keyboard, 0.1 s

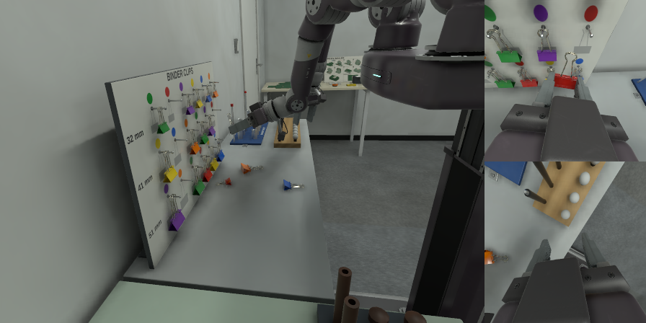R 239 293 1107, -13 97 22, 87 0 49, 63. L -35 254 892, -87 43 23, 32 13 94, 41. Base. Camera 425, -2 39 92, 100 5 0

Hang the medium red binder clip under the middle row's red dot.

L> a4 r2 w14 i3 q2 j1 x40
